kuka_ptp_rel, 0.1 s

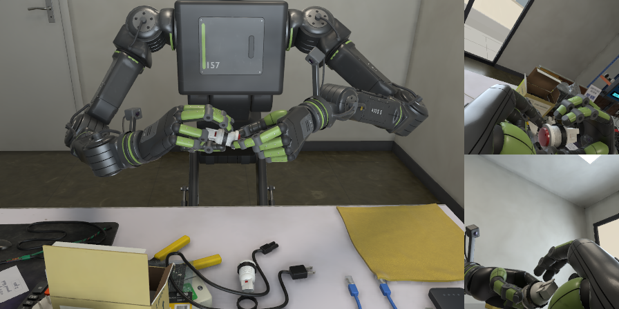R joints 31 28 -29 91 -39 44 120, 496 -27 237, -1 97 -23, 44 21 87, 42, tips 15 18 124, 24 75 125, 7 76 125, -10 40 65, -22 39 57. L joints 44 41 -48 114 57 -30 84, 497 2 230, -2 -96 -27, -100 2 -3, 14, tips 16 -28 124, 15 -68 125, 7 -45 63, -10 -43 56, -22 -42 51. Torso joints 355. Camera 1144 -31 499, -91 3 -42, 3 100 1

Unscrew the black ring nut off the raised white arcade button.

R: PTP_REL {A1 2.16, A2 4.80, A3 -5.58, A4 4.32, A5 -0.91, A6 -9.03, A7 10.67}
R: GRIP(42.6)
L: PTP_REL {A1 -5.01, A2 -2.50, A3 2.65, A4 0.05, A5 -9.02, A6 4.93, A7 -2.61}
L: GRIP(0.3)
